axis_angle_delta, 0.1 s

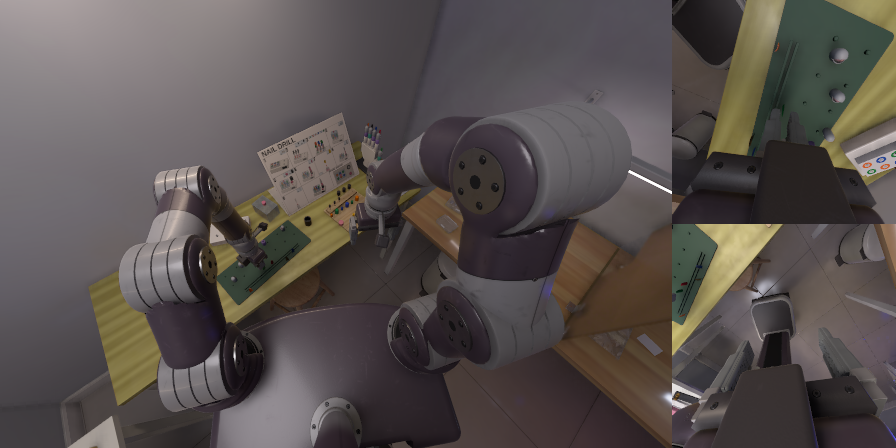R 316 -150 1115, 0 0 -100, 0 -100 0, 94. L 405 220 849, 0 0 -100, 68 73 0, 13. Base. Camera 11 -9 1676, 54 -8 -84, -14 -99 0

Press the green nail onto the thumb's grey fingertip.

right position: 0.0 0.0 0.0; rotation: 0.16 -0.99 -0.04 0.1
left position: 0.0 0.1 0.0
base: 0.0 0.0 0.0
